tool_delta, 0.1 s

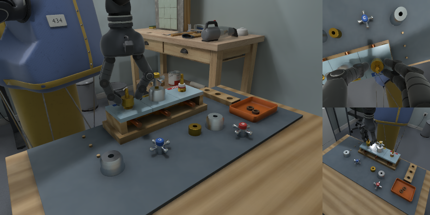R -101 227 569, 0 100 0, -96 0 -29, 36, tips 0 -30 176, 15 29 178, -15 29 178. Camera 1165, -1 43 90, 100 3 0

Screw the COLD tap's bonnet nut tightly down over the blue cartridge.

R499500500500500450499t500501500i500500500m500500499
